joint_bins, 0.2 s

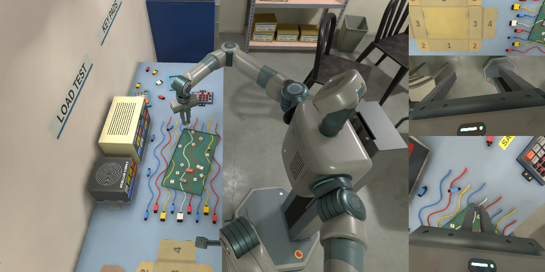R joints 78 64 -77 112 -94 94 -63, 537 -387 60, 0 0 -100, -94 -35 0, 16. L joints 115 65 -85 125 -65 106 -115, 429 336 273, 0 0 -100, 0 -100 0, 128. Torso joints 698. Base. Camera 512 476 1119, -5 -58 -81, -100 10 -1

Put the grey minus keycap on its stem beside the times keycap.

124 148 131 125 130 124 134 26 128 128 128 128 128 128 128 255 128 128 128 128
